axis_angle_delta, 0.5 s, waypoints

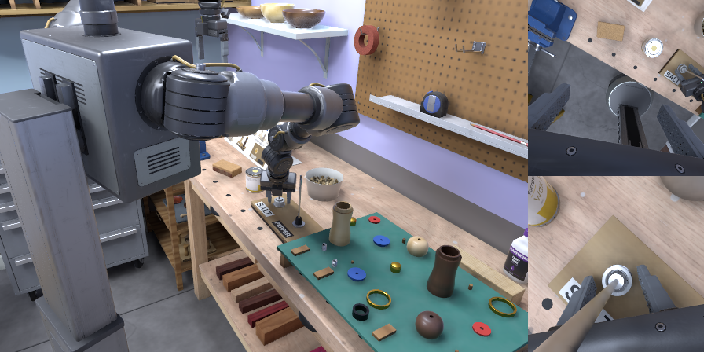R 558 -20 48, 35 25 -91, 58 -81 0, 52. L 555 290 468, 0 0 -100, 0 -100 0, 110. Base. Camera -319 -783 725, 65 61 -45, 69 -72 1

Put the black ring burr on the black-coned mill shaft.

right position: -8.7 -6.5 5.1; rotation: 0.11 0.24 -0.97 1.2
left position: 0.0 0.0 0.0
base: 0.0 0.0 0.0
